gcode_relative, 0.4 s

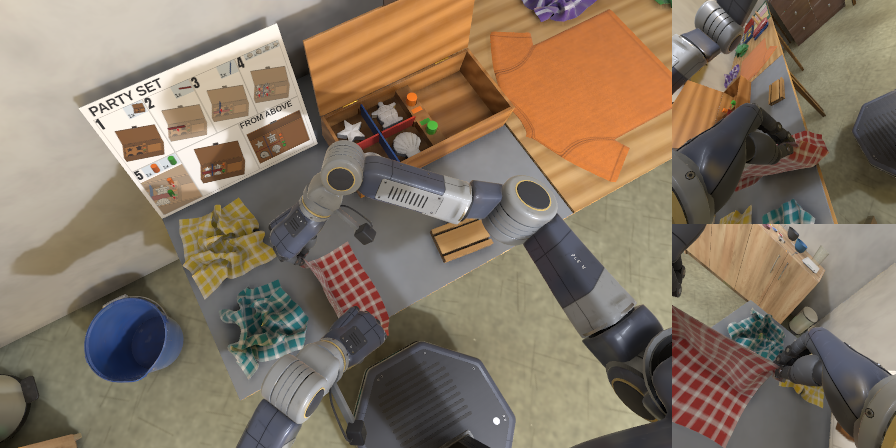R 522 151 147, -6 4 -100, -12 99 5, 0, tips 14 42 126, 25 50 126, 5 50 127, -10 43 56, -22 42 51. L 324 121 148, 6 -4 -100, -16 99 -5, 0, tips 15 -41 125, 24 -50 126, 7 -50 127, -10 -43 56, -22 -42 51. Base. Camera 303 173 946, 29 -14 -95, -47 -88 -1

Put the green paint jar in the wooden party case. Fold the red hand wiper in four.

T1 G91 G1 X5.8 Y-28.8 Z27.0 A0.3 B-0.3 C-0.7 S0.5
T2 G91 G1 X5.0 Y-25.2 Z26.0 A0.1 B0.1 C-0.9 S0.0
